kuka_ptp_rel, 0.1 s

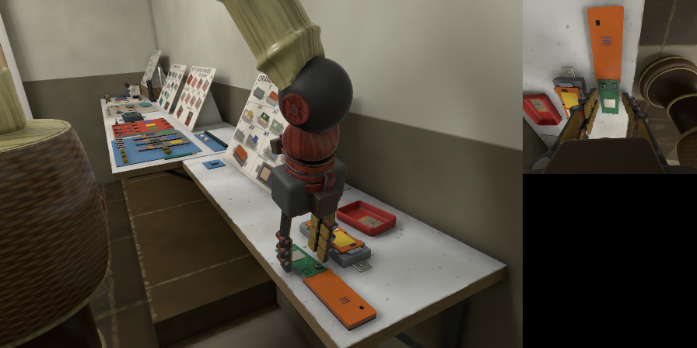R joints 57 37 33 79 25 40 23, 410 -440 790, 16 25 -96, -97 19 -11, 49. Torso joints 249. Base. Camera 90 -770 1112, 55 75 -36, 79 -61 -6

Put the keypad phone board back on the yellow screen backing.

GRIP(33.9)
